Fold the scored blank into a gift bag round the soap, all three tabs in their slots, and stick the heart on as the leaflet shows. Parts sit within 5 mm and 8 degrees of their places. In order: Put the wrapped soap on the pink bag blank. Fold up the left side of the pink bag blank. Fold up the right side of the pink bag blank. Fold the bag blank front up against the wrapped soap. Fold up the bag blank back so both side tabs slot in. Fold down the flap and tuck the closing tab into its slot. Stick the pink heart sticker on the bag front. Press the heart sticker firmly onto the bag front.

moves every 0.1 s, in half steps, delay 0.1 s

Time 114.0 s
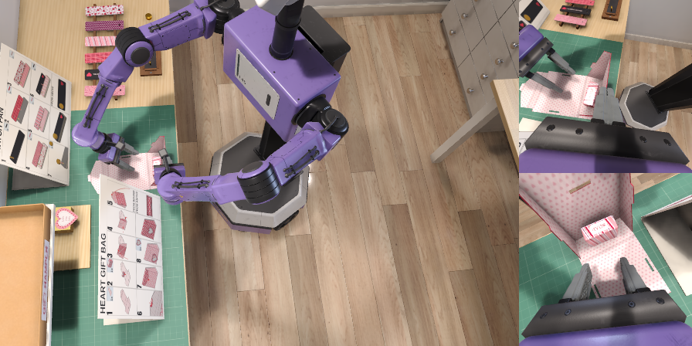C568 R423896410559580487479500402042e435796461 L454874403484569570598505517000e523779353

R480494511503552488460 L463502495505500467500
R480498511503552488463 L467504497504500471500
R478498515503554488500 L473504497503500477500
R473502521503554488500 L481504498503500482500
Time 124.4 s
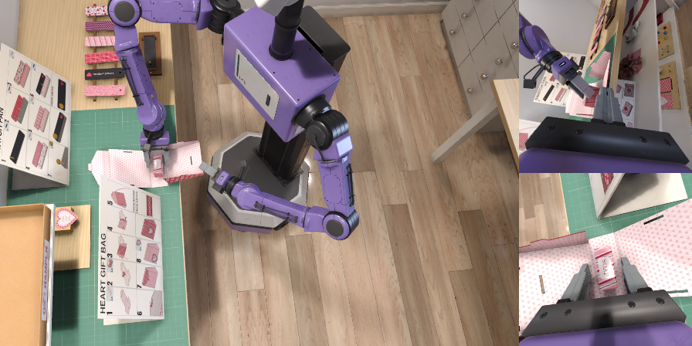C568 R445900408504587450400500492056e427787486 L484896408424526560537593506000e593842344

hold
R500500500500500500492
hold
R499500502500500500492
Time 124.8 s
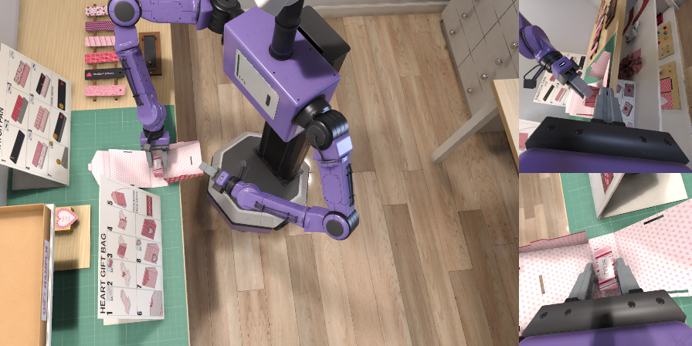C568 R445900408504587450400500492041e427787486 L484896408424526560537593506000e593842345

hold
R500500500500500500492
hold
hold
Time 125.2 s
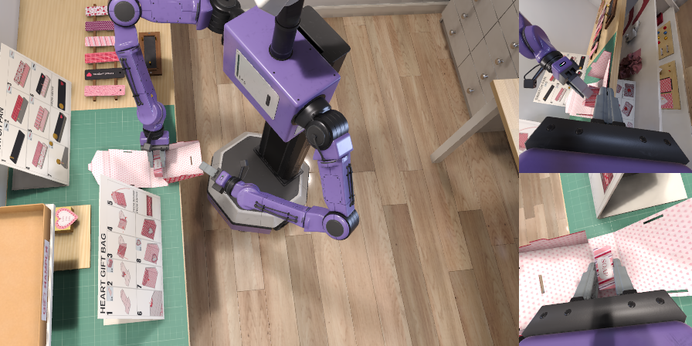C568 R445900408504587450400500492030e427787486 L484896408424526560537593506000e593842345

hold
R500498500500500500492
hold
hold
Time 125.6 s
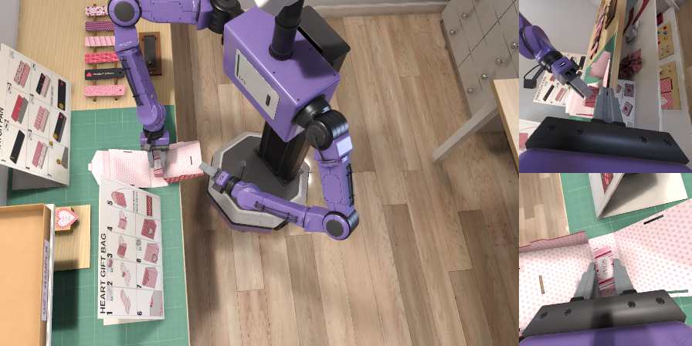C568 R445900408504587450400500492029e427787486 L484896408424526560537593506000e593842345

hold
hold
R499498502500496500500
R499496502500492500500
R497498503500488500500
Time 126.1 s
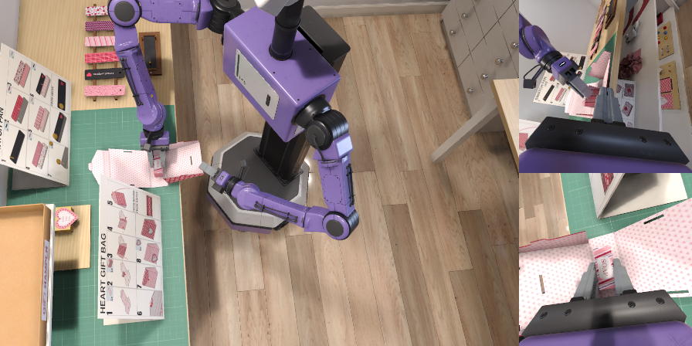C568 R445900408504587450400500491029e427787486 L484896408424526560537593506000e593842345

R497500503500486500500
hold
hold
hold
